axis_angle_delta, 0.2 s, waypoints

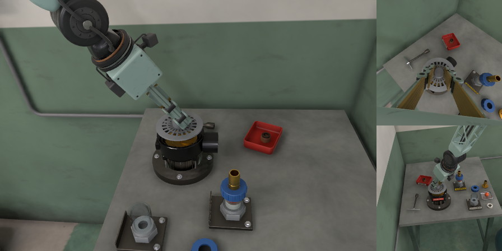R 827 589 968, 41 30 -86, 59 -80 0, 34. Camera 941 -37 1426, -11 78 -61, 99 9 -6

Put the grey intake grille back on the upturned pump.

position: 0.0 -0.1 0.0; rotation: 0.95 -0.28 -0.13 0.1; gripper: 2.5
